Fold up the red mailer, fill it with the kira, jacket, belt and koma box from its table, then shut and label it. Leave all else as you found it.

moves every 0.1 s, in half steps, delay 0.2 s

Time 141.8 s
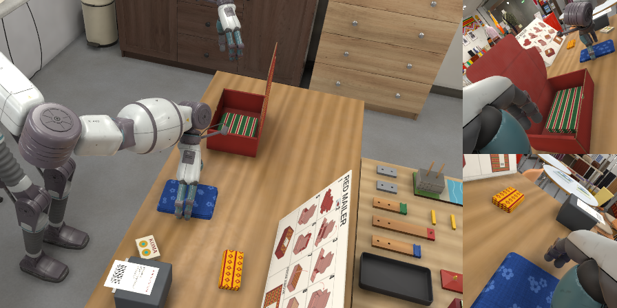C542 R484755484500600498484498401119t522473644i530643646m506643647e406666443 L510709631507598484461517590085t522495653i530390655m506390654e399659715

hold
hold
R497500501
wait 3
Rt500504502i500495503m500496503
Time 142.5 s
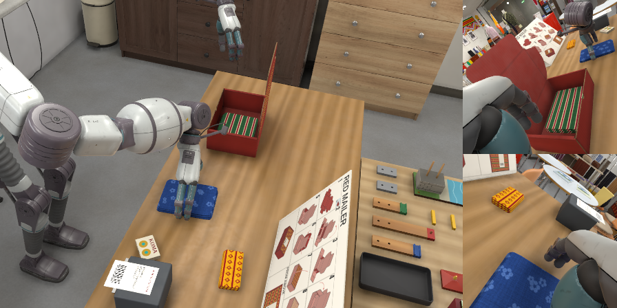C542 R484755484500600498484498401119t522473644i530643646m506643647e406666443 L510709631507598484461517590085t522495653i530390655m506390654e399659715

Rt500507504i500491505m500493505
Rt500510506i500489507m500490506
Rt500510505i500494503m500494503
Rt500506504i500495503m500494503
Ri500499500m500499500
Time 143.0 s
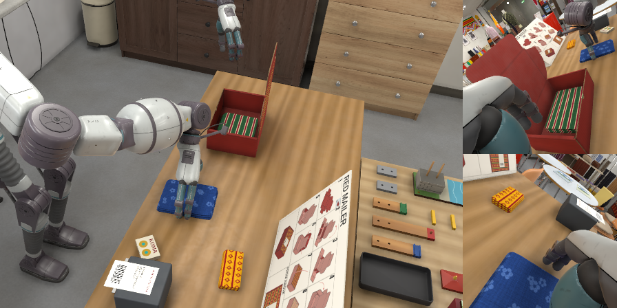C542 R484755484500600498484498401119t521479648i530635651m506637651e406666443 L510709631507598484461517590085t522495653i530390655m506390654e399659715

Rt500501500i500497501m500499500
hold
Rt500502499
Rt500503500i500501499
